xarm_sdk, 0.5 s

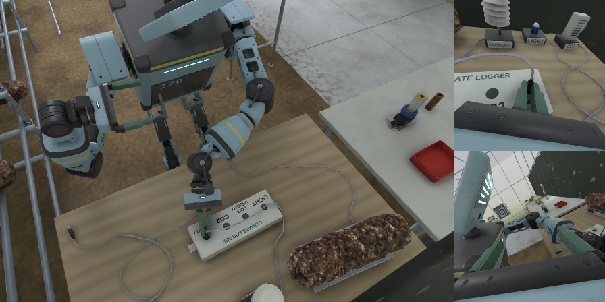R 363 -204 1214, 8 99 -9, 96 -10 -25, 110. L 668 -169 924, 80 -28 -53, -34 -94 0, 10. Base. Camera 929 -266 1768, -48 29 -83, 46 89 3
right.set_servo_cartesian([363.1, -204.3, 1213.8, -110.4, -74.4, 15.4])
right.set_gripper_position(850)
left.set_servo_cartesian([668.3, -168.7, 924.3, -179.7, -58.0, -19.9])
left.set_gripper_position(79)
base.move(0.0, 0.0, 0.0)

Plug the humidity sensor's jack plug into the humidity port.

right.set_servo_cartesian([365.5, -204.8, 1213.1, -110.3, -74.3, 15.2])
left.set_servo_cartesian([669.2, -167.7, 917.0, -179.9, -56.4, -19.9])
left.set_gripper_position(0)
base.move(0.1, -0.2, 0.0)
